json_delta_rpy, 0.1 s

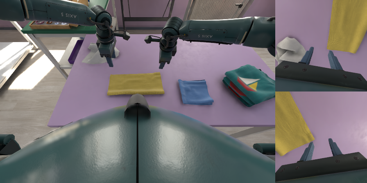R 554 -127 890, 27 -1 -96, 96 -10 27, 50. L 548 130 907, 9 1 -100, -99 11 -9, 50. Base. Head 0 57. Camera 99 0 1308, 54 0 -84, 0 -100 0

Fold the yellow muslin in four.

{"right": {"position": {"x": -2.6, "y": 0.2, "z": 8.3}, "rotation": {"roll": 0.4, "pitch": 1.4, "yaw": -1.4}}, "left": {"position": {"x": -4.9, "y": -1.3, "z": 3.4}, "rotation": {"roll": 0.3, "pitch": 0.0, "yaw": -1.6}}}
